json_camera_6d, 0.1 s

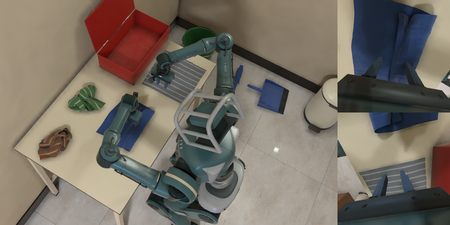R -35 -148 1963, -6 46 88, -87 -45 18, 35. L -195 45 1904, -7 46 89, 86 48 -18, 62. Base. Camera 1758, 7 -47 -88
{"right": {"position": [-0.035, -0.148, 1.963], "rotation": [-0.485, 0.762, -0.430, -0.873, -0.454, 0.180], "gripper": 0.035}, "left": {"position": [-0.195, 0.045, 1.904], "rotation": [0.502, -0.750, 0.431, 0.862, 0.475, -0.177], "gripper": 0.062}, "base": [0.000, 0.000, 0.000]}

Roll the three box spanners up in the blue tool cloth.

{"right": {"position": [-0.035, -0.148, 1.963], "rotation": [-0.485, 0.762, -0.430, -0.873, -0.454, 0.180], "gripper": 0.035}, "left": {"position": [-0.197, 0.043, 1.902], "rotation": [0.502, -0.750, 0.431, 0.862, 0.476, -0.177], "gripper": 0.062}, "base": [0.000, 0.000, 0.000]}
